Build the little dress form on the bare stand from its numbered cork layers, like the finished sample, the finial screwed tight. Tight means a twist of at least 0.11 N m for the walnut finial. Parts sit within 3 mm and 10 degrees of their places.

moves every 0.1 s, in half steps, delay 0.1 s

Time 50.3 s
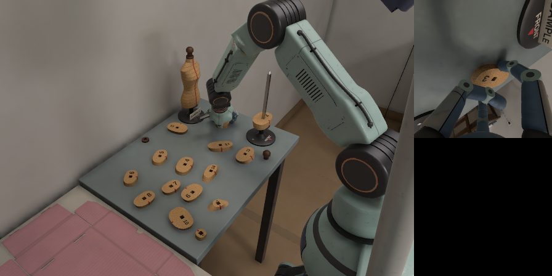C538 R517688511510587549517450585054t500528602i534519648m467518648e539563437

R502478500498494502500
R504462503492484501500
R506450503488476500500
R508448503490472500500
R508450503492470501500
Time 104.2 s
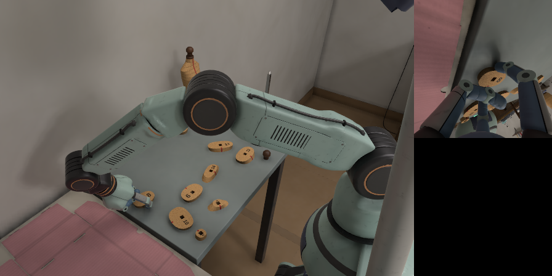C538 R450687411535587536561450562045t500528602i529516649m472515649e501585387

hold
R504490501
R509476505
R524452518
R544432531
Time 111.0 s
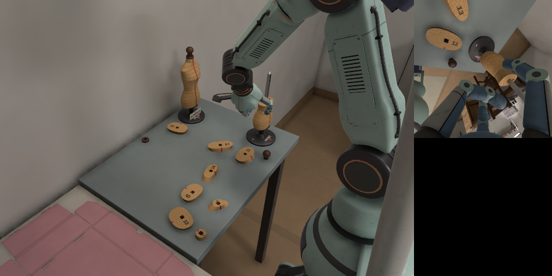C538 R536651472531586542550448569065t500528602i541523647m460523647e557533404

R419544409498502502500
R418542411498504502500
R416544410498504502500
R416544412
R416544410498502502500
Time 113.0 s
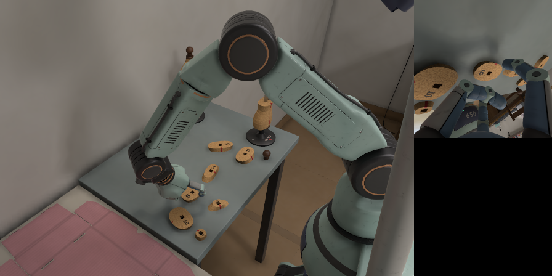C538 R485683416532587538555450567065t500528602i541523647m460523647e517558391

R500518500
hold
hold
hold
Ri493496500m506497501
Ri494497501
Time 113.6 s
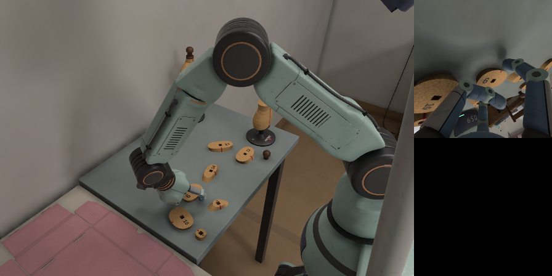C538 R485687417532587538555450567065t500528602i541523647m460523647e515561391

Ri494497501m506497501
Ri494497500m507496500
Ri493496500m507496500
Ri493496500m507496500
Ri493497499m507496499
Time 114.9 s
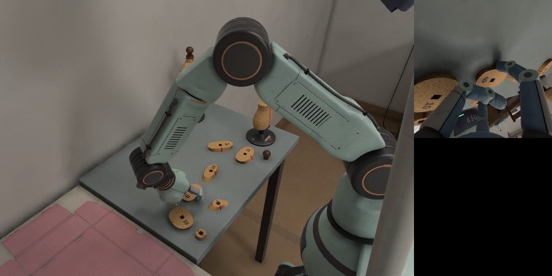C538 R485686417532587538555450567050t500528602i531516648m469516648e515560391

R523430511498456502500
R538414530496438501500
R553406549494424501500
R562408560494418501500
R563418566494422501500
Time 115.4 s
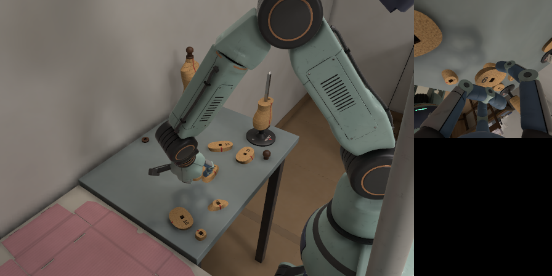C538 R493667423510589545519454587049t500528602i531516648m469516648e537540391

R559430562494430499500
R549444552496442497500
R538454542499452496500
R533462535499460496500
R526470530498466498500
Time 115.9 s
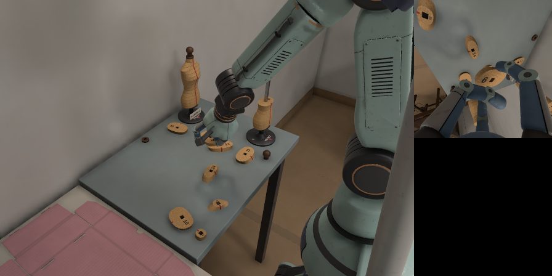C538 R506649438483591538464459584049t500528602i531516648m469516648e569526390

R522474528500470498500
R522476526500472498500
R521478521500474498500
R521478521500474498500
R521480523500474498500
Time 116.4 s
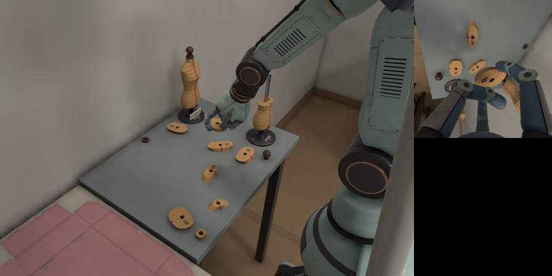C538 R512642445474592531442460571049t500528602i531516648m469516648e577524385

R522478526500472500500
R522478526502470500500
R526476528502468500500
R529474533502464500500
R536468540502454500500
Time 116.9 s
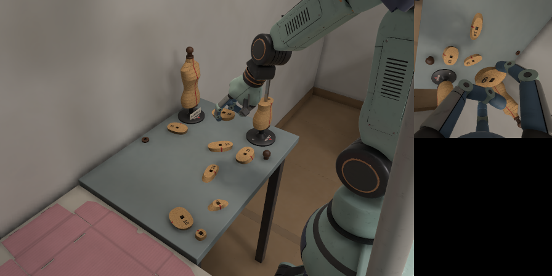C538 R519636452467591523425460553049t500528602i531516648m469516648e580524382

R541464547502446500500
R550458556502438502500
R559452568501426504500
R564450574501420504500
R567450577499416504500
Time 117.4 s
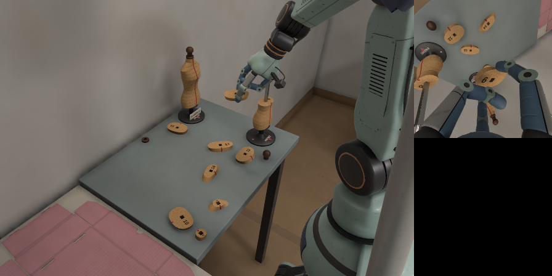C538 R530625465456590503410456507049t500528602i531516648m469516649e575525389

R565456577499416504500
R563466576497420504500
R558482571497428504500
R552494569498434502500
R539504550498452500500
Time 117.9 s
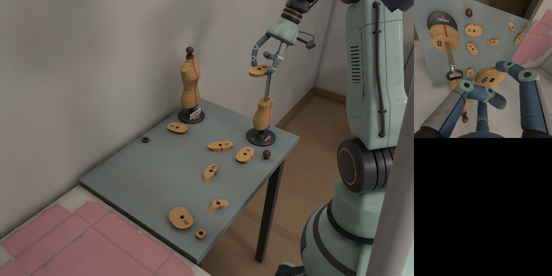C538 R548613485461587470432451446049t500528602i531516648m469516649e575534420

R523508532498470500500
R510506516498486500500
hold
hold
hold
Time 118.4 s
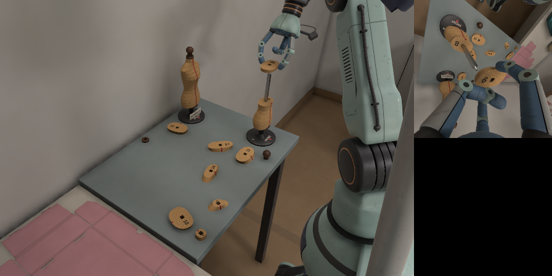C538 R554614493470586460448450431049t500528602i531516648m469516649e576541433

R506506513
R512512526
R511520524500502500500
R504528513
R501528504
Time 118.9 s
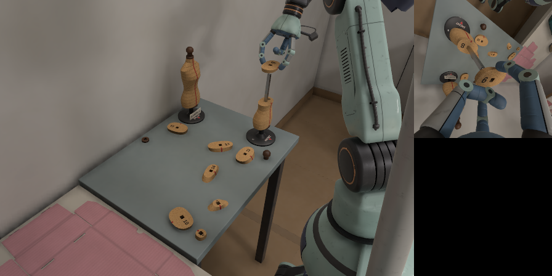C538 R556617497470586460447450431049t500528602i531516648m469516649e576544436

R500528500502500500500
R500534500
R500542500
R500560502
R500576500
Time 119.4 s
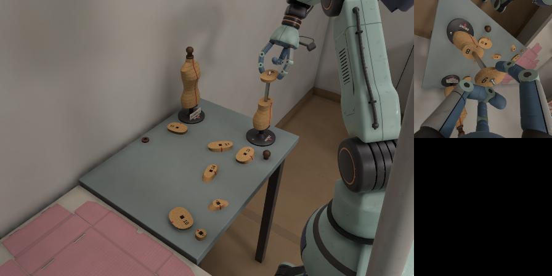C538 R556626497469587461447450431049t500528602i531516648m469516648e576546439

R500582500
R500576500
R500556500
R500532500
R500516500
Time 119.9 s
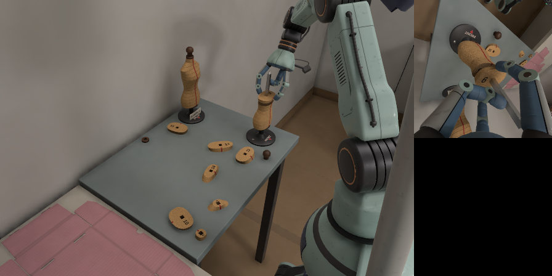C538 R556646497469586460448450431049t500528602i531516648m469516648e575551445

hold
hold
Ri508504500m492504500
hold
Ri509505501m491505501
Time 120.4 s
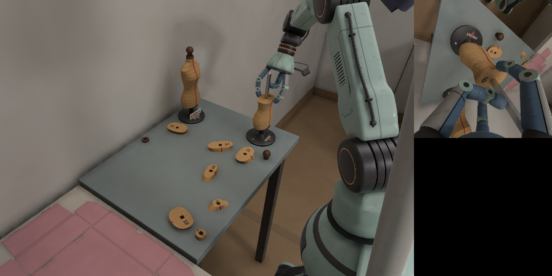C538 R556648497469587461447450431053t500528602i534517648m467517649e575552445

Ri507505499m493505499
Ri504504499m496504499
Ri501503498m499503498
hold
hold
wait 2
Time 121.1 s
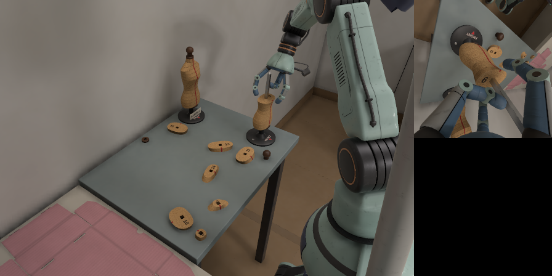C538 R556648497469587461447450431065t500528602i541523647m459523647e575552445

R503486505
R506466511500502498500
R508436515500506498500
R506408511503508496500
R494398487507510495500
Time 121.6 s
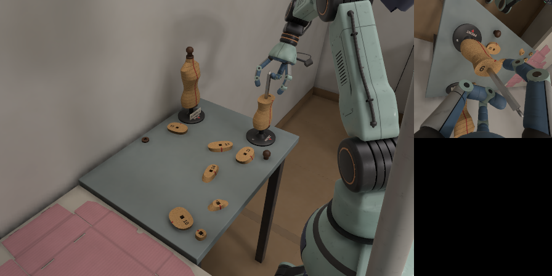C538 R557637500469587462445451432066t500528602i541523647m459524647e576550443

R476402458509512491500
R454434428510512489500
R439472408510510489500
R434506399510508489500
R434528401509508491500
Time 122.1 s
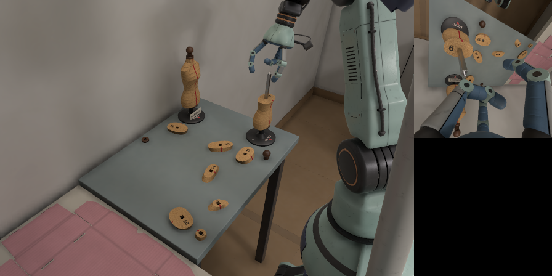C538 R547620483474593474434463434065t500528602i541523647m459524647e573535421

R436542403507506491500
R437550408507504491500
R437556410507506493500
R437556412505506493500
R435558411505504493500
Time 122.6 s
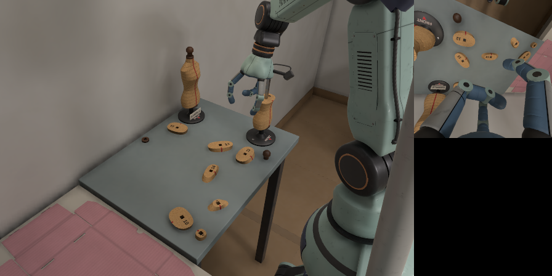C538 R530634457481597483427475436066t500528602i541524647m459524647e571528400

R432558413507504493500
R432558413507506493500
R432558413505506495500
R430560415505506495500
R428560414505506493500
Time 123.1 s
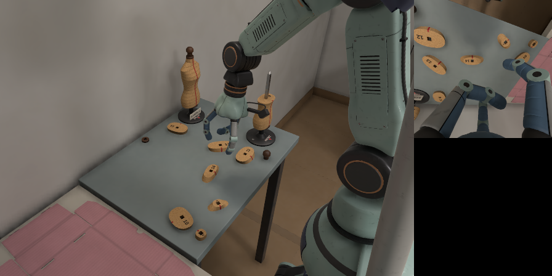C538 R512650433488599490423485438066t500528602i541524647m459524647e567528396

R428558414505506493500
R430560417505506495500
R430562417505506495500
R429562419503506492500
R433560423503506492500
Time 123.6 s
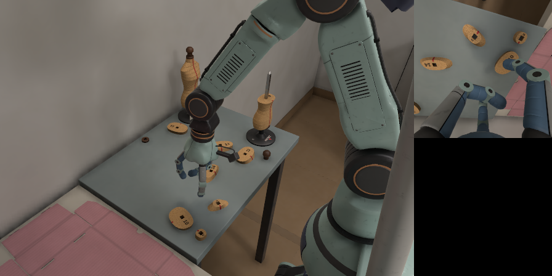C538 R493666410496600497419494442066t500528602i541524647m459524647e550534396

R439556432503504494500
R455542451503504496500
R472526470
R488512486
R496504497500500500500
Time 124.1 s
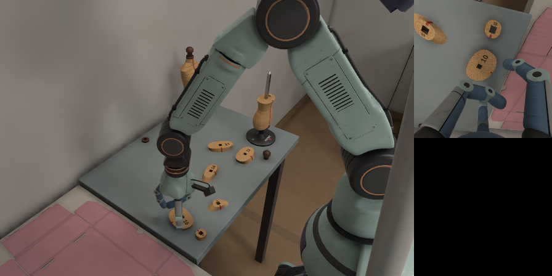C538 R482677396500600500417500445065t500528602i541524647m459524647e532543392

hold
hold
Rt500496511i501501500m499501500
Rt500484528
Rt500480529
Rt500480521
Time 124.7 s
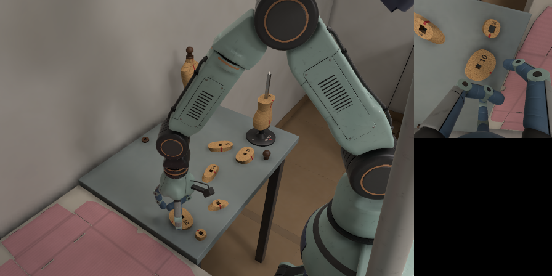C538 R481678396500600500417500445063t500524614i541524647m459524647e532544392

Rt500483511
Rt500485506
Rt500488503
Rt500488502
Rt500488502
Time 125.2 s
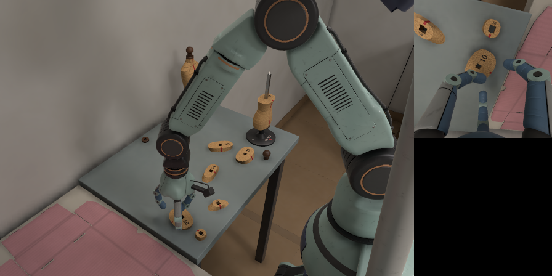C538 R481678396500600500417500445051t500496637i542524647m458524647e532544392

Rt500486503
Rt500473508
Rt500471508
Rt500477505i497498500m503498500
Rt500485501i500500499m500500499
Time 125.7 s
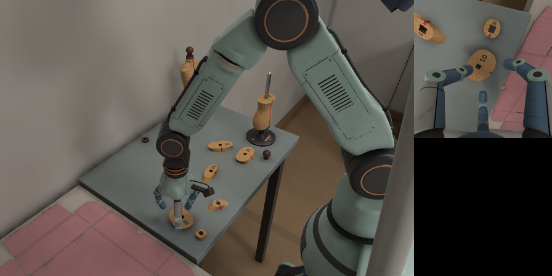C538 R481678396500600500417500445070t500466646i542524647m458524647e532544392

Ri501500500m499500500
Rt500496499i501501500
hold
hold
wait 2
R502516502
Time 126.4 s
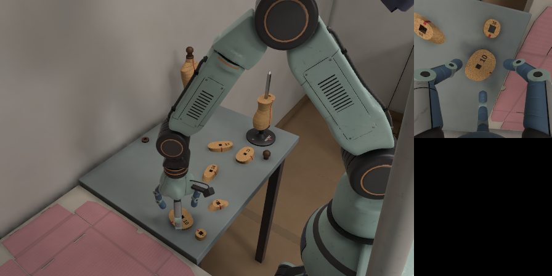C538 R481678396500600500417500445080t500452646i542524647m458524647e532544392

R501530504
R499534504
R500530502
R500518500502500502500
hold
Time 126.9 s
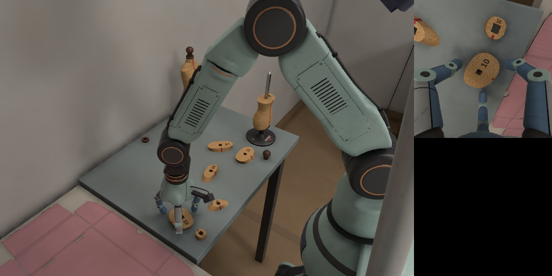C538 R481684397500600500417500445081t500452646i542524647m458524647e527548393

hold
hold
Rt500505500i496497500m504498500
hold
Rt500505500i496497500m504498500
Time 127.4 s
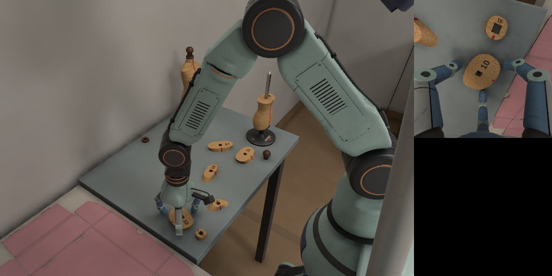C538 R481685397500600500417500445077t500454646i540523647m459523647e527548393

Rt500505500i496497500m505497500
Rt500505500i496498500
Rt500505500i495498500m505497500
Rt500505500i495498500m505497500
Rt500501500i498499499m502499499
Rt500504499i494496498m506496498
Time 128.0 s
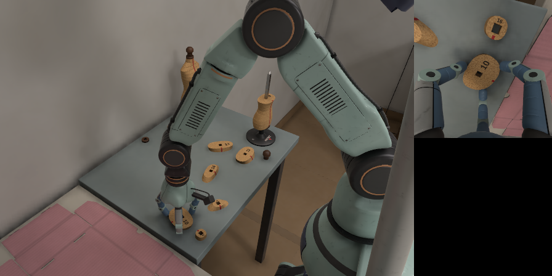C538 R481685397500600500417500445064t500460647i535521647m465520647e527548393

Rt500508498i490493497m511494497
Rt500509498i489493497m512493497
Rt500509498
hold
hold
R502492500500504500500
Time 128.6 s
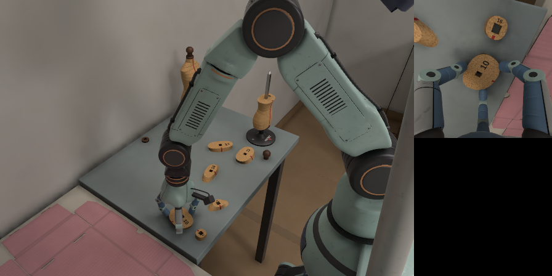C538 R481685397500600500417500445062t500461646i534520646m466520646e527548393

R505480505500510500500
R512466514500524500500
R518452525498544500500
R529440535498562500500
R536434544500576500500
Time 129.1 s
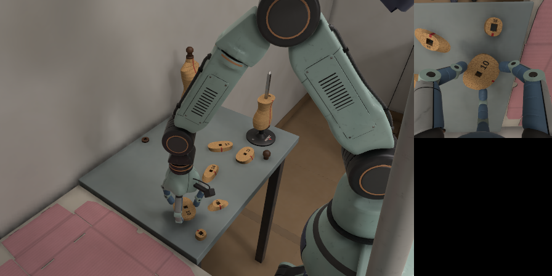C538 R485676401499600500405499468062t500461646i534520646m466520646e533543394

R543434549500582498500
R547438554500584498500
R548446554500582500500
R548448554500582500500
R548450554500582498500
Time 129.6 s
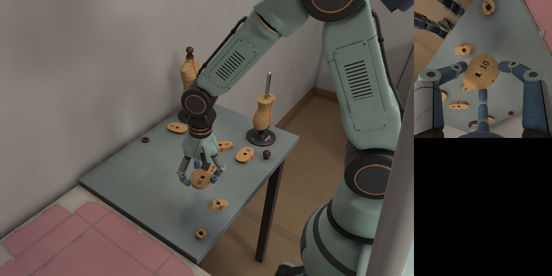C538 R497659415499600500410499544062t500461646i534520646m466520646e551533395

R548452554498582498500
R550452554500584500500i490493498m510493498
R550452554500584500500
R552452556500584498500
R550454556500582498500
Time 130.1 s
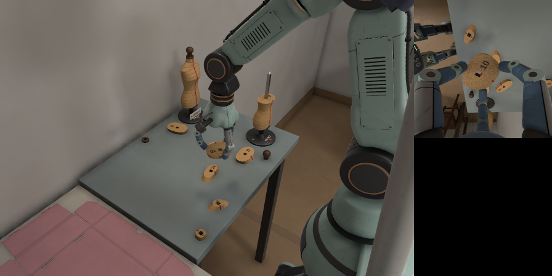C538 R510646430499600500469500595062t500461646i534519646m466519647e566527393

R548454556500582498500
R548454556500582498500
R550456556500584498500
R552454556500584500500
R552456556500582500500
